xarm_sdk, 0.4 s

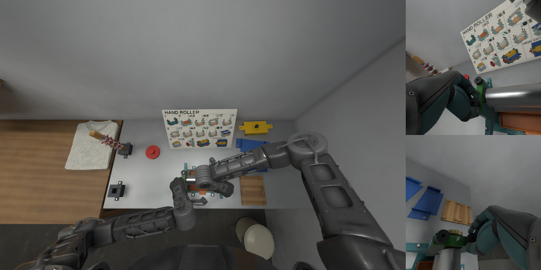R 224 -106 971, 0 0 -100, -43 -90 0, 20, tips 15 27 125, 24 62 126, 6 63 126, -10 41 66. L 224 104 971, 0 1 -100, -87 -50 -1, 16, tips 14 -30 124, 23 -61 125, 5 -62 125, -10 -43 56. Base. Head 0 69. Camera 216 0 1722, 36 0 -93, 0 -100 0
right.set_servo_cartesian([224.3, -105.8, 971.3, 179.9, -0.1, -25.4])
right.set_gripper_position(179)
right.move_thumb(15.1, 27.5, 124.8)
right.move_index(23.5, 62.4, 125.8)
right.move_middle(6.0, 63.2, 125.7)
right.move_ring(-9.9, 40.5, 66.4)
left.set_servo_cartesian([224.5, 104.3, 970.6, -179.6, 0.2, -60.0])
left.set_gripper_position(146)
left.move_thumb(14.5, -29.9, 123.9)
left.move_index(23.5, -60.6, 125.0)
left.move_middle(5.2, -62.1, 124.7)
left.move_ring(-9.8, -42.7, 55.5)
base.move(0.0, 0.0, 0.0)
head.move(0.0, 68.8)

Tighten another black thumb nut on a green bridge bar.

right.set_servo_cartesian([223.2, -105.8, 971.2, 179.9, -0.2, -49.2])
right.set_gripper_position(23)
right.move_thumb(16.9, 50.2, 118.2)
right.move_index(22.7, 52.6, 122.7)
right.move_middle(6.0, 53.9, 121.8)
right.move_ring(-9.9, 40.5, 63.4)
left.set_servo_cartesian([225.5, 104.3, 970.7, -179.6, 0.3, -83.8])
left.set_gripper_position(16)
left.move_thumb(16.5, -54.3, 114.9)
left.move_index(21.6, -50.0, 121.2)
left.move_middle(5.2, -49.2, 119.7)
left.move_ring(-9.8, -42.4, 56.2)
